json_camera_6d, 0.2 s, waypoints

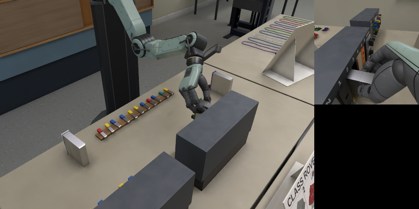R 177 9 973, 43 89 15, -70 43 -57, 21, tips 19 35 148, 31 75 150, 8 76 149, -14 52 67. Base. Camera 754, 0 -80 -60
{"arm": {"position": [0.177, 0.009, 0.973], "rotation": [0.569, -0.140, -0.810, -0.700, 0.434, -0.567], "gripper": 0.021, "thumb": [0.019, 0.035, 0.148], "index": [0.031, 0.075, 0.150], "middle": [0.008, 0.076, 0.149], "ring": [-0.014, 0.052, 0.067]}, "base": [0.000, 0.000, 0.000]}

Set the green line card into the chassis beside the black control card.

{"arm": {"position": [0.188, 0.013, 0.965], "rotation": [0.568, -0.143, -0.810, -0.700, 0.434, -0.568], "gripper": 0.006, "thumb": [0.024, 0.064, 0.138], "index": [0.029, 0.059, 0.145], "middle": [0.007, 0.062, 0.144], "ring": [-0.014, 0.052, 0.067]}, "base": [0.000, 0.000, 0.000]}
